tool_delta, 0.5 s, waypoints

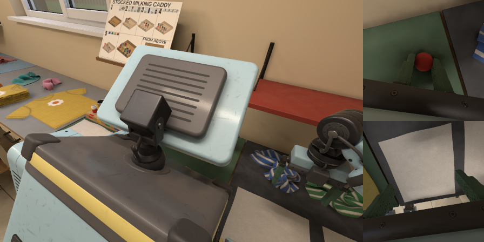R 338 403 275, 0 100 0, 87 0 -50, 110. L 281 580 669, 43 86 27, 52 0 -85, 31. Base. Camera 607, 3 57 82, 100 -5 0

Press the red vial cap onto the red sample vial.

R500500500 L400399377509499484469
